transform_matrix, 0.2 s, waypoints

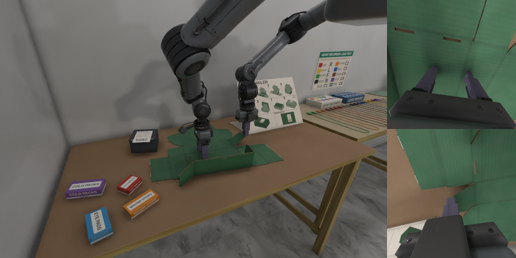R 384 -71 61, -2 -5 -100, 42 90 -6, 0. L 437 164 15, -1 -3 -100, 91 -42 0, 65. Base. Camera -110 644 461, 72 -56 -41, -62 -78 -1
right matrix: -0.905 0.424 -0.025 0.384 0.425 0.904 -0.052 -0.071 0.000 -0.058 -0.998 0.061; gripper: 0.000
left matrix: 0.425 0.905 -0.015 0.437 0.905 -0.425 -0.033 0.164 -0.037 0.001 -0.999 0.015; gripper: 0.065
base: 0.000 0.000 0.000

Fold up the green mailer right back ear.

right matrix: -0.904 0.427 -0.014 0.396 0.427 0.904 -0.028 -0.040 0.001 -0.031 -1.000 0.072
left matrix: 0.429 0.903 -0.024 0.431 0.902 -0.430 -0.048 0.164 -0.054 -0.001 -0.999 0.005; gripper: 0.066
